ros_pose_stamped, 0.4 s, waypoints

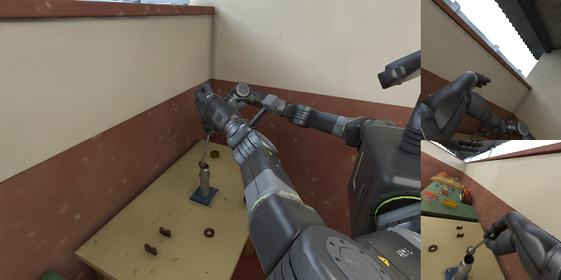R 582 -140 304, 6 51 -86, 52 72 46, 0, tips 15 39 123, 25 50 125, 5 46 123, -10 43 56, -22 41 51. L 467 32 519, 25 -97 -2, -90 -23 -38, 96, tips 15 12 123, 21 -106 124, 4 -106 125, -13 -107 122, -28 -104 102. Base. Camera 246 612 724, 35 -80 -49, -91 -41 2
right_pose: {position: {x: 0.5821, y: -0.1405, z: 0.3035}, orientation: {x: -0.268, y: -0.926, z: -0.263, w: 0.044}}
right_gripper: {position: 0.0000}
right_thumb: {thumb_x: 0.0148, thumb_y: 0.0391, thumb_z: 0.1233}
right_index: {index_x: 0.0247, index_y: 0.0496, index_z: 0.1254}
right_middle: {middle_x: 0.0055, middle_y: 0.0458, middle_z: 0.1233}
right_ring: {ring_x: -0.0099, ring_y: 0.0430, ring_z: 0.0560}
right_little: {little_x: -0.0216, little_y: 0.0415, little_z: 0.0510}
left_pose: {position: {x: 0.4667, y: 0.0325, z: 0.5187}, orientation: {x: 0.469, y: -0.538, z: 0.628, w: 0.312}}
left_gripper: {position: 0.0960}
left_thumb: {thumb_x: 0.0150, thumb_y: 0.0120, thumb_z: 0.1231}
left_index: {index_x: 0.0211, index_y: -0.1056, index_z: 0.1242}
left_middle: {middle_x: 0.0040, middle_y: -0.1062, middle_z: 0.1253}
left_ring: {ring_x: -0.0125, ring_y: -0.1069, ring_z: 0.1215}
left_little: {little_x: -0.0281, little_y: -0.1044, little_z: 0.1022}
base: {forward: 0.0000, left: 0.0000, turn_left: 0.000}

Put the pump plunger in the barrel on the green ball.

right_pose: {position: {x: 0.5779, y: -0.1643, z: 0.2883}, orientation: {x: -0.268, y: -0.926, z: -0.264, w: 0.044}}
right_thumb: {thumb_x: 0.0166, thumb_y: 0.0492, thumb_z: 0.1201}
right_index: {index_x: 0.0215, index_y: 0.0414, index_z: 0.1221}
right_middle: {middle_x: 0.0055, middle_y: 0.0437, middle_z: 0.1222}
right_ring: {ring_x: -0.0100, ring_y: 0.0433, ring_z: 0.0558}
right_little: {little_x: -0.0210, little_y: 0.0411, little_z: 0.0511}
left_pose: {position: {x: 0.4666, y: 0.0323, z: 0.5187}, orientation: {x: 0.469, y: -0.538, z: 0.628, w: 0.312}}
base: {forward: 0.0001, left: 0.0002, turn_left: 0.000}
